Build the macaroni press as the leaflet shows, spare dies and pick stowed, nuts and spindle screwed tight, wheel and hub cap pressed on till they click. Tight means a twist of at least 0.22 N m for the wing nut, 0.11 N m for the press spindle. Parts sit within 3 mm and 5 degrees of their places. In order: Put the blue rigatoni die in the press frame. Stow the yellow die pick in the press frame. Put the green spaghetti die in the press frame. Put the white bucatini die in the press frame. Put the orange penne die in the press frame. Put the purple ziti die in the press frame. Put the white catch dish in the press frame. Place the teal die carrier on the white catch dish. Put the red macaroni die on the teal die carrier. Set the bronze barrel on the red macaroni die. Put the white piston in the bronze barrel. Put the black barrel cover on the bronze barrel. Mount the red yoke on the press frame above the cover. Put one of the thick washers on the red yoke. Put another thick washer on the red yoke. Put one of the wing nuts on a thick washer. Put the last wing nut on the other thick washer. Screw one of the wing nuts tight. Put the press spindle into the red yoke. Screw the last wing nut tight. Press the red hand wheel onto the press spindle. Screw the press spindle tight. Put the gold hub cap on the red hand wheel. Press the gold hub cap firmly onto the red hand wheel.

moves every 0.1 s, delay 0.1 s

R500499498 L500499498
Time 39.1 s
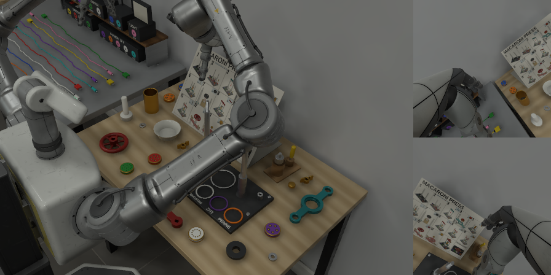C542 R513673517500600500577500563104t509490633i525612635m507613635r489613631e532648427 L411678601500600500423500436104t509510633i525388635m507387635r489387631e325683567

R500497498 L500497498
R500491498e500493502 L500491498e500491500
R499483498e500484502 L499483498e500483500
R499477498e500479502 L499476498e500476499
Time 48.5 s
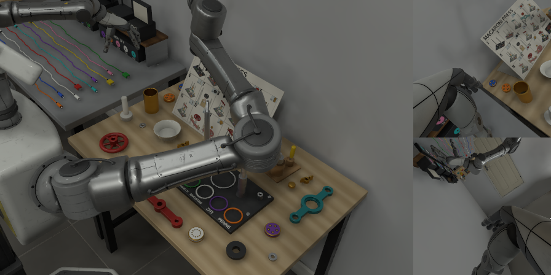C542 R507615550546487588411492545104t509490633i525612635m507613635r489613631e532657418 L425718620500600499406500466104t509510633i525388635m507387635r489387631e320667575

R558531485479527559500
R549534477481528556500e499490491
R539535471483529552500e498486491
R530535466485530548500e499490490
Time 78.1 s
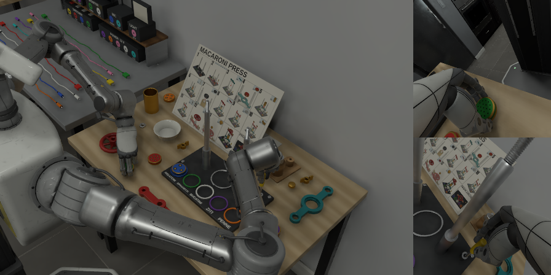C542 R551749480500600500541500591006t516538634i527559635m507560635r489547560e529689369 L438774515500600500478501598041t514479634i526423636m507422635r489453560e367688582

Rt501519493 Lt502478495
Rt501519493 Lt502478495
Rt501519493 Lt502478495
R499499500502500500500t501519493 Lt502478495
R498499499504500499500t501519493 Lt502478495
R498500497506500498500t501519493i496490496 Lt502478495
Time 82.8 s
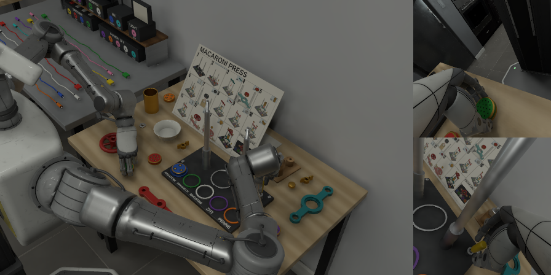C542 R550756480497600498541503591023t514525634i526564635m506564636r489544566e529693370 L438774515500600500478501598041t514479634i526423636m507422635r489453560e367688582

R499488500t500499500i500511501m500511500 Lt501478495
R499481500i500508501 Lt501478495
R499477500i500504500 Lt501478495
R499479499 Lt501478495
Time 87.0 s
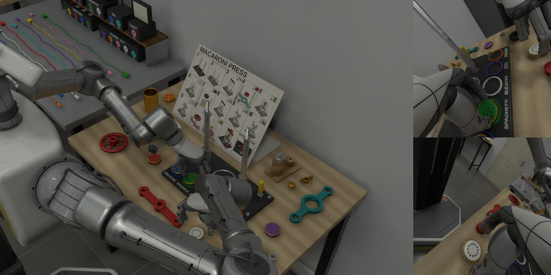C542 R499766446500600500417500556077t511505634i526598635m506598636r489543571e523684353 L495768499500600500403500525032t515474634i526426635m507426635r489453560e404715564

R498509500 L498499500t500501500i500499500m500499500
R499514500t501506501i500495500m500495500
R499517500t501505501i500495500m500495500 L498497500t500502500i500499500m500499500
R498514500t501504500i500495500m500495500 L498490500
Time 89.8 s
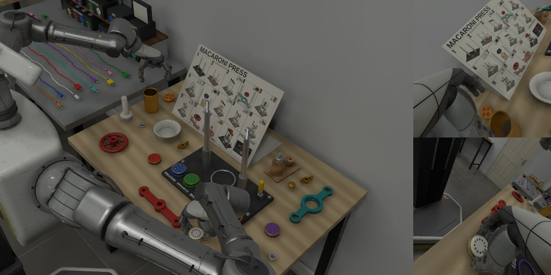C542 R499774446500600500417500556041t513519634i526576636m507576635r489545561e523690355 L457743607500600499403500475077t511496634i526403635m507402635r489457571e347680583

Rt502523495 L520536533501504500500
Rt502523495 L523540522501507500500
Rt502523495 L523540512502508500500e539523498
Rt502523495 L516532504502506500500
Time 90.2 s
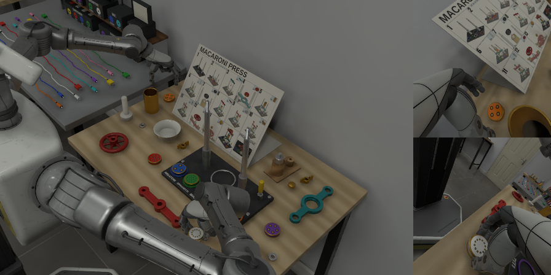C542 R499774446500600500417500556041t513519634i526576636m507576635r488547560e523690355 L466760618500600499401499483077t511496634i526403635m507402635r489457571e362690583

Rt502523495 L507521500
Rt502523495 L501511498
Rt502522495
Rt502523495
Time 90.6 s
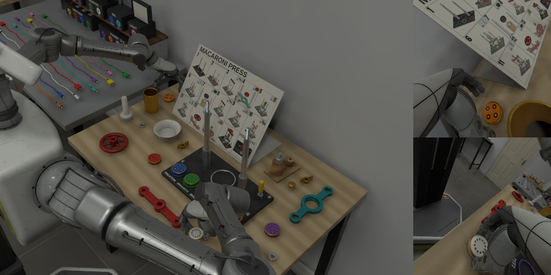C542 R499774446500600500417500556041t513519634i526576636m507576635r488547560e523690355 L468766619500600500401500485077t511496634i526403635m507402635r489457571e365693582

Rt502523495
Rt502523495
Rt502522495
Rt502522495 L500499498
Rt502523495
Rt502523495
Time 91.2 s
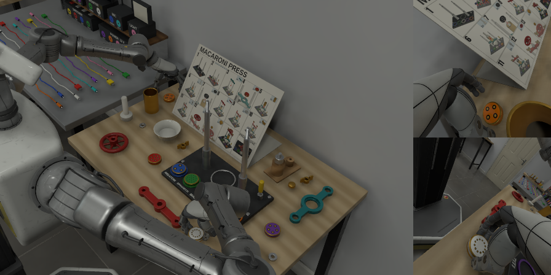C542 R499774446500600500417500556041t513519634i526576636m507576635r488547560e523690355 L468766618500600500401500485077t511496634i526403635m507402635r489457571e365693582

Rt502523495
Rt502522495
Rt502522495
R499496499t502523495 L499501499t500497500i500503500m500503500
R499488499t502523495m499490497 L499506499t501495500i500505500m500505500
R501480503500502500500t502522495 L499512499i500505500m500505500
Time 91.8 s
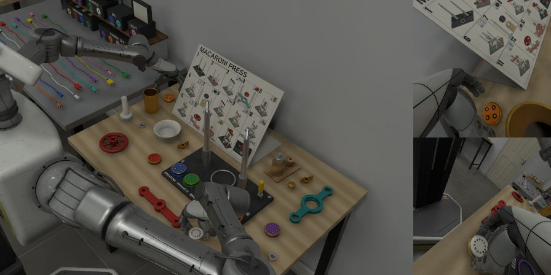C542 R499772446500600500417500556041t513520634i526577636m507576635r488547560e523688354 L469767618500600500401500485072t511494634i526405635m507405635r489457571e365694582

R503474509500506500500t502522495 L499517499t501496500i500505500m500505500
R505472517500510500500t502522495 L499517499t501496500i500505500m500505500
R508476524500514500500t502522495 L499511499500500499500t501496500i500505500m500505500
R508480529500517500500t502522495 L499506499t501496500i500505500m500505500
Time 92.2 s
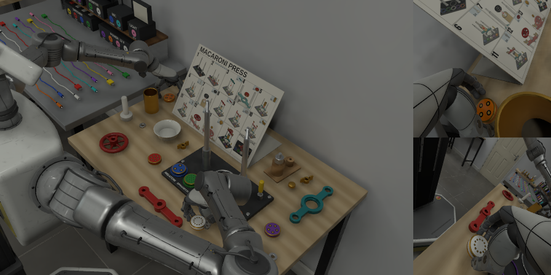C542 R502762453500600500426500567041t514520634i526577636m506576635r488547560e524684355 L468774618500600500401500485061t512488634i526412635m507411635r489457571e366698581

R507484530501518500500t502522495 Lt501496500i500505500m500505500
R506487529501518500500t502522495 Lt501496500i500505500m500505500
R505490528501518500500t501522495 Lt501496500i500505500m500505500
R503494527500518500500t501522495 Lt501496500i500505500m500505500
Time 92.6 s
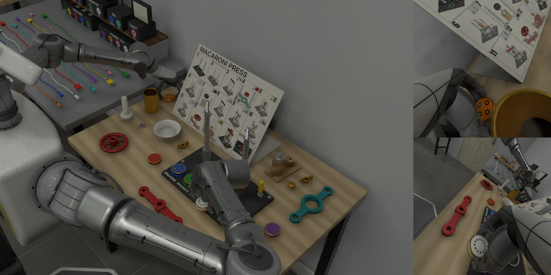C542 R505756466499600500446500584041t514520634i526577636m506576635r488547560e526687361 L469774618500600500401500485052t513485634i526417635m507417635r489457571e366698581

R502496526500518499500t501522495 Lt501496500i500505500m500505500
R501498524501518499500t501522495 Lt501496500i500505500m500505500
R499501522501517499500t501522495 Lt501495500i500505500m500505500
R499503520501517499500t501522495e501523515 Lt500500501i500506500m501500500
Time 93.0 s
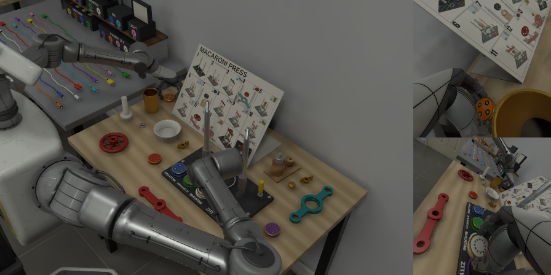C542 R506756477500600500470500595041t514520634i526577636m506577635r488547560e527696367 L469774618500600500401501485044t513482634i526422636m507422636r489457571e366698581

R499505518501518500500t501522495 Li500503500
R499507516501518500500t501522495 Lt501492499i499503499m500504499
R499509514500517499500t501522495 Lt501483497i499507498m499508498r500500497
R498513512500516499500t501522495 Lt502476495i498511498m499511497
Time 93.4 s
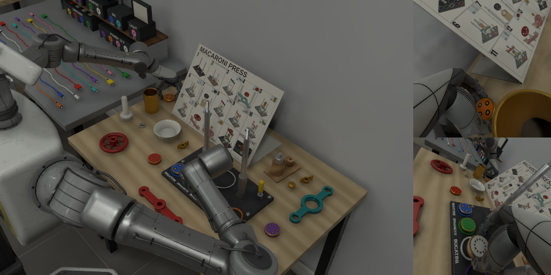C542 R506759484499600500496500600041t514520634i526577636m506577635r488547560e526707372 L468774618500600500401500485042t513481634i526423635m507423635r489457570e366698581

R499516510500515499500t501522495 L499501499t502477495i499510498r500500497
R499518506500511500500t501522495 Lt502476495i498512498m500511497r500500497
R499517502t501522495 Lt502477495r500500497
R499512500500501499500t501522495 Lt502477495i498512497r500500497
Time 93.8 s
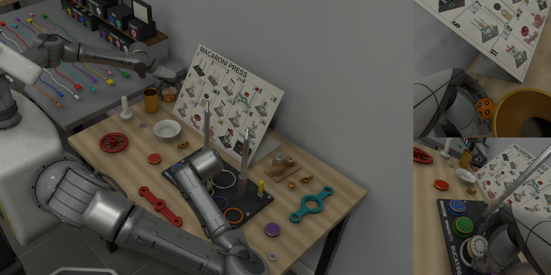C542 R506766487499600500512500599041t514520634i526577636m506577635r488547560e523717376 L468774618500600500401500485041t513481634i526424636m507423635r489457566e366698581

R499505499t501522495i498488497 Lt502477495r500499497
Rt501522495 Lt502477495r500499497
Rt501522495 Lt501477495r500499497
Rt501522495 Lt501477495r500499498
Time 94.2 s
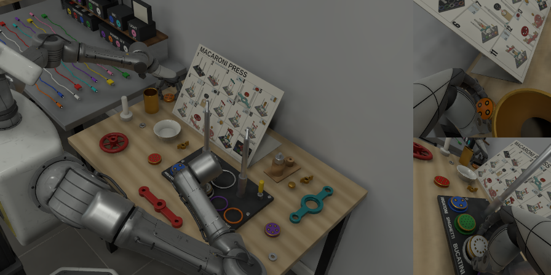C542 R506768487500600500512500599041t514520634i526577636m506576635r488547560e523719376 L468774618500600500401500485041t513481634i526424635m507423635r489456562e366698581

R500500500t501522495 Lt501477495
R500501500500500502500t501522495 Lt501477495r500498499
R500503500t501522495 Lt501477495
R500504499t501522495 Lt501477495
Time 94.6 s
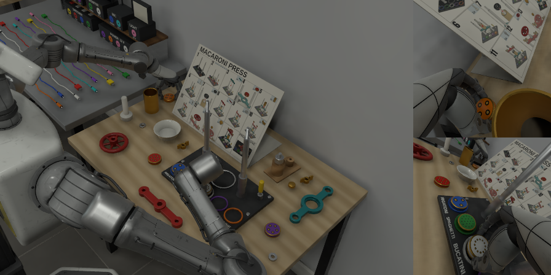C542 R506769487498600500512500599041t514520634i526577636m506576635r488547560e523719375 L469774618500600500401500485041t513481634i526424635m507423635r489454561e367698581

R500503499t500522495 Lt501477495
Rt500522495 Lt501477495
R500500500499500500500t500522495m501490497 Lt501477495
Rt500522495 Lt501477495
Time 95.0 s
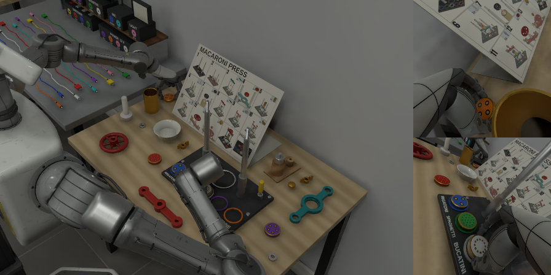C542 R506770487498600499512501599041t513519634i526576635m506576635r488547560e523719375 L468774618500600500401500485041t513481634i526424635m507423635r489453560e367698581

Rt500522495 Lt501477495
Rt500513498i499494499m500495499 L499497499t501477495
Rt500501500i500499500m499499500 L499489499t501477495
Rt500499500i500501500m499501500 L497478502500502500500t500476495
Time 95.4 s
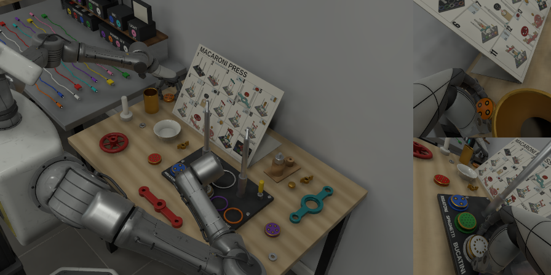C542 R506770487498600499512501599042t513518634i526576636m507576635r488547560e523719376 L468773618500600500401500485041t513481634i526424635m507423635r489453560e366698581

R499499499 L491469509500506500500t500476495
R499496499i500502500m500502500 L484464512500510500500t500476495
R499488499t500499500m500502500 L478461507500514500500t500476495
R501481496t499496500i500505500m500505500 L476460495500515500500t500476495e485479504
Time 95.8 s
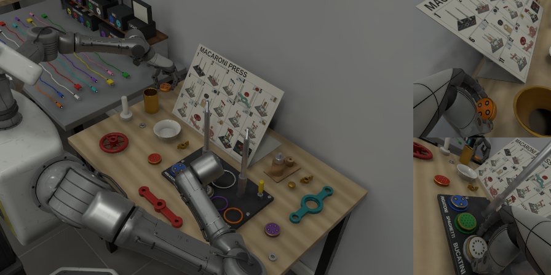C542 R506768487498600499512501599045t513517634i526578636m506578635r488547560e523718376 L462759622500600500400500499041t513481634i526424635m507423635r489453560e361691582

R506478491t499494500i500509500m500510500r500498505 L480462477499513500500t500476495
R513477482t499492500i500512500m500512500r500499506 L487466462499510500500t500476495
R521477472500499500500t499491500i500512500m500512500r501499506 L493472453500508501500t500476495
R527479465500498500500t499491500i500511500m500511500r501499505 L498478448500505501500t500476495
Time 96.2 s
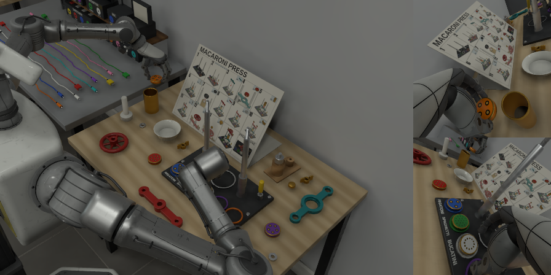C542 R511758480499600499511501599066t512509634i526591636m506591635r489545566e525707368 L456745609500600501401500515041t513481634i526424635m507423635r489453560e351682583

R530481462r500498504 L501483446499503500500t500476495
R530483463t500498500r500499504 L504486445499502500500t500476495e495490500
R530485466500501500500 L506488446t500476495
R533486473501504499500t500501500r500500501 L508490446499501500500t500476495
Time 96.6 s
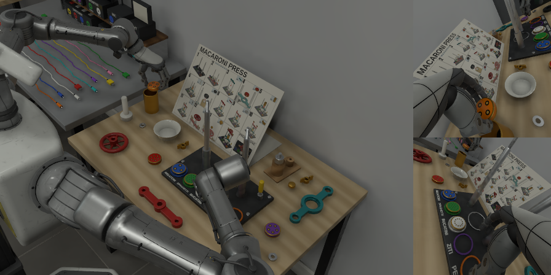C542 R524751465499600500511501599078t511504634i526598636m506598635r489544571e521687352 L458739586500600501402500518041t513481634i526424635m507423635r489453560e347677583

R538488482500509499500 L509492446t500476495
R542488488500512499500 L511493446499500500500t499476495
R545487487500512499500 L512495447t499476495
R543486484500510499500 L513496447t499476495
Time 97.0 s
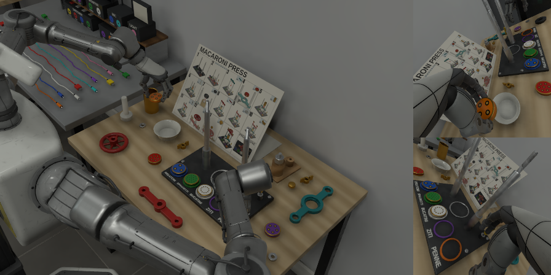C542 R543746458499600500526500597077t511504634i526598636m506598635r489544571e519679348 L463737563500600500402500518041t513481634i526424635m507423635r489453560e351679583

R539486482500509499500 L514496447500499500500t499476495
R532488485500507500500e499487498 L515497447t499476495e531512501
R521491489500505500500 L516499448t499476495e536512499
R511495494 L517500449499499500500t499476495
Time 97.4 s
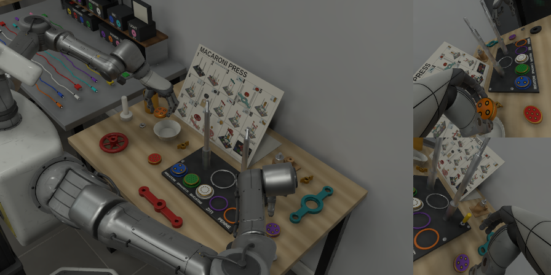C542 R557741451499600501536500593078t511504634i526598636m506598635r489544571e518673346 L469736540500600501401500517041t513481634i526424635m507423635r489453560e364684583

L517501450t499476495
R500498500 L519501450t499476495i499511498
L520502450500499499500t499476495
L521504451t499476495
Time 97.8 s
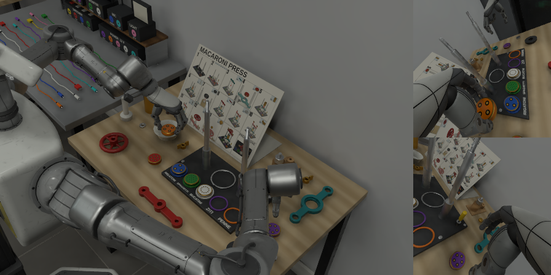C542 R558741451500600500536500593078t511504634i526598636m506598635r489544571e518673346 L478737518500600500401500515041t513481634i526424636m507423636r489453560e384692579

L522505451t499477494
L523506452t499477494e550513476
L525507454t498477495e547512474
L526508455t498477495e545512471
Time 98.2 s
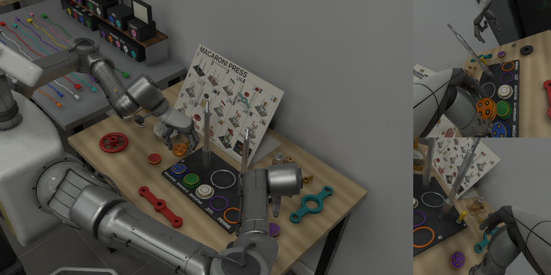C542 R558741451500600500536500593078t511504634i526598636m506598635r489544571e518673346 L489740497500600500401500515041t514480634i526424636m507423636r489453560e406698569

L528510456t498477495e544510468
L529512458t498477495
L531514460499501499500t498477495
L533515463499502499500t498477495
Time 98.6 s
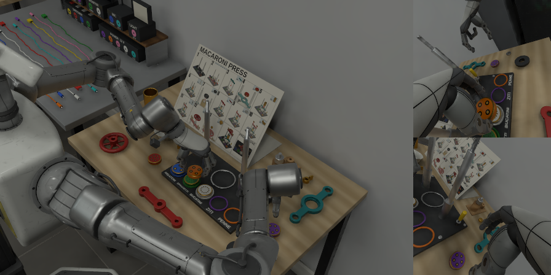C542 R558741451500600500536500593078t511504634i526598636m506598635r489544571e518673346 L502746479500600500401500515041t514480634i526424636m507423636r489453560e423703554

L534518466500502499500t498477495
L536520470500503499500t498477495
L538524475500504499500t498477495i498512497e524506465
L537526482500505499500t498477495
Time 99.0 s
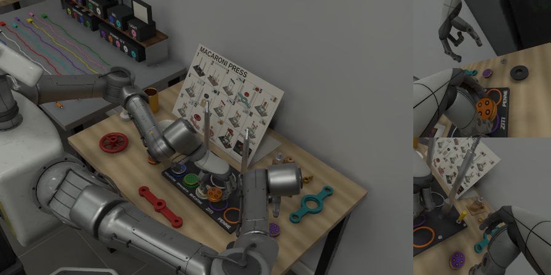C542 R558741451500600500536500593078t511504634i526598636m506598635r489544571e518673346 L518756465499600500402499520041t514480634i526424636m507423636r489453560e435706538

L533527490499505498500t498477495
L523525497499504498500t498477495
R498498500 L511519501t498477495
L502512502t498477495
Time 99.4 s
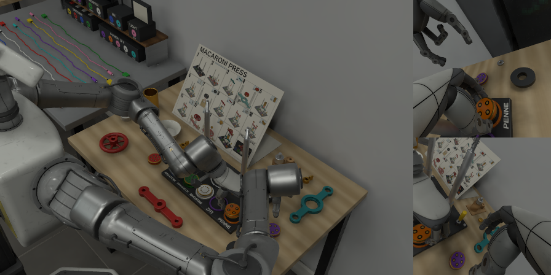C542 R558741451500600500536500593078t511504634i526598636m506598635r489544571e518673346 L529766461499600500403499525041t514480634i526424636m507423636r489453560e439710529

L499505502t498477495
Lt498477495
Lt498477495
Lt498477495
Lt498477495
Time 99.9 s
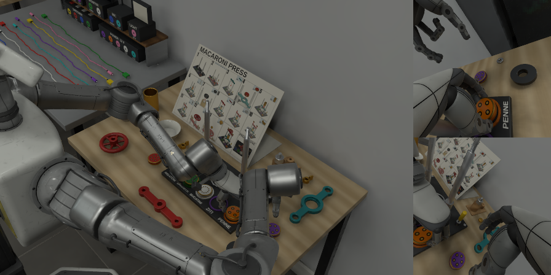C542 R558741451500600500536500593078t511504634i526598636m506598635r489544571e518673346 L529768462500600500403500525041t514480634i526424636m507423636r489453560e439711529

Lt498477495
L498498501t498477495
Lt497477495
L498498501t497477495
Lt497477495
Lt497477495
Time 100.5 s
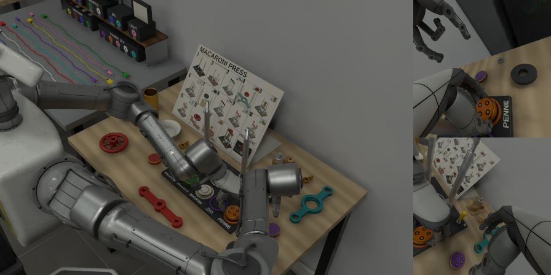C542 R558741451500600500536500593078t511504634i526598636m506598635r489544571e518673346 L529768462500600500403500525041t513480634i526424636m507423636r489453560e438711530

Lt497477495
L499500500t497477495
L499503501500500499500t497477495
L499504501t497477495
L499503500t497477495
